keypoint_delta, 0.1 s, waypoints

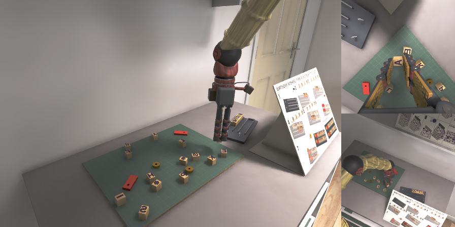R 171 361 638, 0 100 -1, -1 -1 -100, 23. Base. Camera 445, 0 40 91, 100 1 0

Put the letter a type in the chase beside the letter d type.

R570501620477499490525500514 B501500500
